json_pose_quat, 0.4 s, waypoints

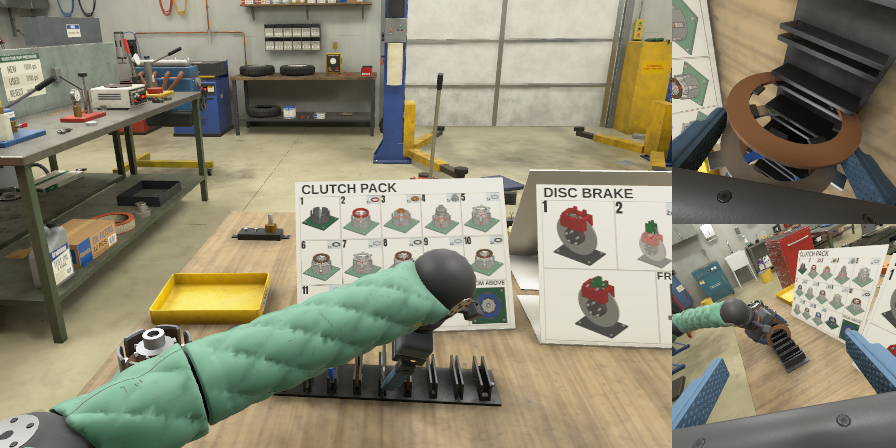R 702 -170 1122, 39 89 -22, 90 -42 -14, 110. L 801 292 863, 48 26 -84, -87 10 -47, 102. Base. Camera 61 390 1359, 94 -2 -35, -2 -100 -1
{"right": {"position": [0.702, -0.170, 1.122], "rotation": [0.377, -0.682, -0.381, -0.497], "gripper": 0.110}, "left": {"position": [0.801, 0.292, 0.863], "rotation": [0.275, -0.667, 0.688, -0.079], "gripper": 0.102}, "base": [0.000, 0.000, 0.000]}

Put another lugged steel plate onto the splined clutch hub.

{"right": {"rotation": [0.377, -0.682, -0.382, -0.497]}, "left": {"position": [0.790, 0.293, 0.896], "rotation": [0.271, -0.668, 0.688, -0.083], "gripper": 0.092}}
